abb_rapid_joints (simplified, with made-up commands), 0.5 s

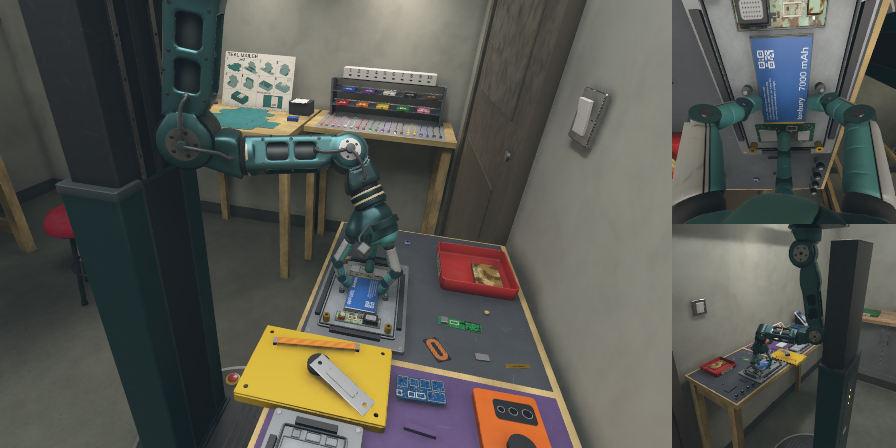R joints -17 -18 110 -31 -67 -125, 326 25 874, 1 2 -100, -85 53 0, 58, tips 0 -38 152, 33 19 152, -31 18 152. Torso joints 829. Base. Camera 360 -562 1305, -15 87 -48, 98 20 6
MoveAbsJ [-17.3,-17.5,110.5,-31.0,-67.2,-124.5], v10, fine, tool0;
g_MoveTo 57.5;
Set_thumb [0.0,-37.9,152.4];
Set_index [32.7,18.9,152.3];
Set_middle [-30.7,17.7,152.1];
Set_torso [828.6];
Set_base [0.0,0.0,0.0];

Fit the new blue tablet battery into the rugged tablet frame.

MoveAbsJ [-17.3,-17.6,112.5,-30.6,-68.9,-125.6], v20, fine, tool0;
g_MoveTo 64.9;
Set_thumb [0.0,-41.0,152.6];
Set_index [35.1,20.7,152.3];
Set_middle [-35.1,20.5,151.9];
